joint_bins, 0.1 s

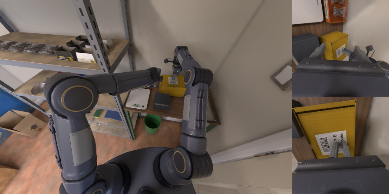R joints 6 53 -12 39 -10 83 -83, 639 -368 997, 3 -1 -100, 94 -33 3, 13. L joints -43 45 5 82 118 -32 -31, 546 -190 1088, 66 -34 -66, 59 -31 75, 91. Torso joints 517. Base. Head -11 50. Camera 48 -15 1525, 62 -12 -77, -19 -98 0

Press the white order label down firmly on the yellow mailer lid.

128 128 128 128 128 128 128 30 129 128 129 128 129 127 127 210 128 128 128 128 128 128
